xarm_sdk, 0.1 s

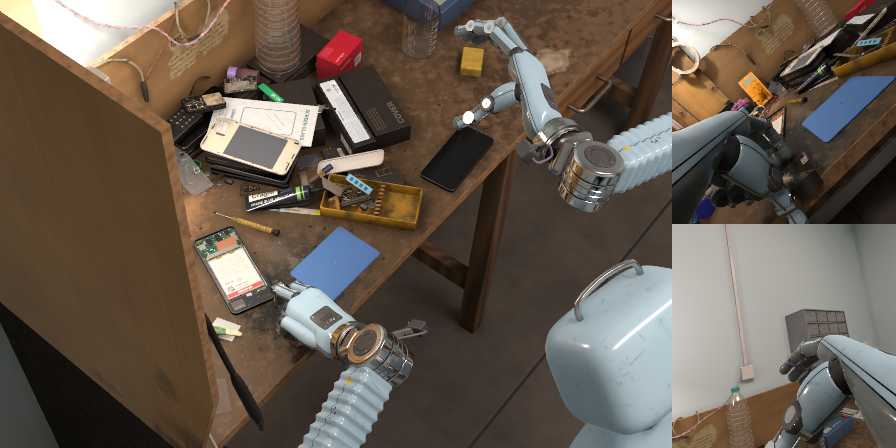R 607 -239 1133, 81 26 -53, 52 -74 43, 108, tips 16 23 126, 25 155 127, 7 155 127, -11 156 122, -28 156 103. L 655 51 774, 10 -2 -100, -98 17 -10, 74, tips 16 -44 128, 26 -134 128, 7 -134 128, -9 -63 72, -21 -61 63. Camera 79 683 2145, 39 -47 -79, -77 -64 0
right.set_servo_cartesian([607.0, -239.0, 1132.8, 141.1, -47.0, 65.6])
right.set_gripper_position(850)
right.move_thumb(16.1, 22.8, 126.3)
right.move_index(24.9, 155.3, 127.3)
right.move_middle(6.5, 155.1, 127.3)
right.move_ring(-11.4, 155.8, 122.5)
right.move_little(-28.0, 155.9, 103.0)
left.set_servo_cartesian([654.9, 51.0, 774.0, -174.4, 0.1, -99.9])
left.set_gripper_position(582)
left.move_thumb(15.8, -43.6, 128.1)
left.move_index(25.7, -133.8, 127.6)
left.move_middle(6.7, -134.1, 127.5)
left.move_ring(-9.2, -62.7, 71.6)
left.move_little(-20.7, -60.9, 62.8)

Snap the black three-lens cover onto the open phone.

right.set_servo_cartesian([607.1, -239.1, 1132.6, 141.1, -47.0, 65.7])
left.set_servo_cartesian([655.2, 50.9, 772.0, -174.5, 0.1, -99.8])
left.set_gripper_position(580)
left.move_thumb(15.9, -43.4, 128.1)
left.move_index(25.6, -134.1, 127.6)
left.move_middle(6.9, -134.7, 127.9)
left.move_ring(-9.3, -62.7, 71.6)
left.move_little(-20.1, -61.0, 62.9)
